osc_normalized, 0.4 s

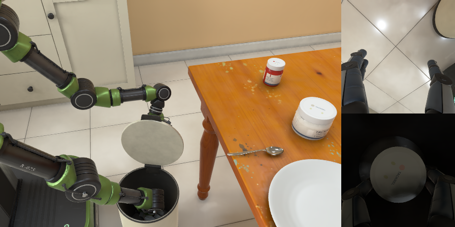R 488 -89 107, 22 7 -97, 84 -52 15, 79, tips 0 -48 145, 12 49 147, -12 48 147. L 584 227 294, 13 -6 -99, -78 -62 -6, 126, tips 0 75 145, 12 -74 147, -12 -74 147. Camera 439 -723 1312, 15 72 -67, 98 -21 0

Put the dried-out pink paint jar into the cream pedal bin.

[0.001, -0.001, -0.042, 0.000, 0.000, 0.000, -0.02, 0.000, 0.000, 0.000, 0.000, 0.000, 0.000, 0.000, 0.000, 0.000, 0.001, 0.000, -0.042, 0.000, 0.000, 0.000, -1.00, 0.000, 0.000, 0.000, 0.000, 0.000, 0.000, 0.000, 0.000, 0.000]
